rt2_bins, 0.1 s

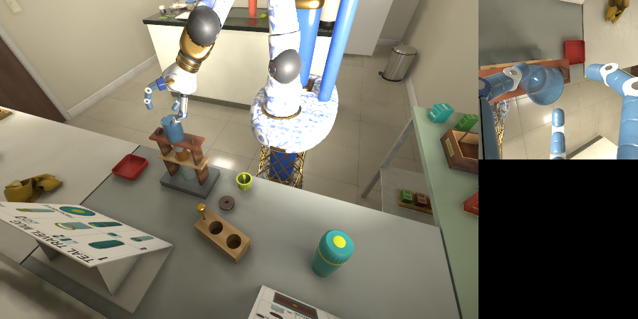R 394 -266 327, 29 -50 -82, -54 -79 28, 74, tips 0 -46 147, 38 23 146, -39 22 146. Base. Camera 799 148 679, -62 -29 -73, -37 93 -5

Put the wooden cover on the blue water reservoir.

0 130 143 128 135 134 126 121 128 128 128 128 128 128 128 128 128 128 128 128
